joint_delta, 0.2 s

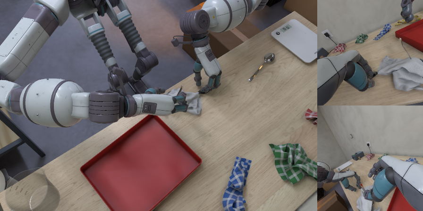R joints 108 64 -62 108 123 -52 19, 691 -149 1015, -34 69 -64, 86 50 8, 48, tips 21 24 154, 30 92 154, 5 92 154. L joints 109 40 -71 130 46 -98 92, 661 36 877, 4 -15 -99, -98 -18 -2, 12, tips 21 -42 154, 30 -74 154, 6 -74 154. Torso joints 277. Base. Camera 1069 -467 1790, -41 29 -87, 58 82 0

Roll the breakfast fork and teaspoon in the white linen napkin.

R456525505528517586534500t500500500m500500500 L498500498498500502499501t500500500i501499501m499498502 B500500500
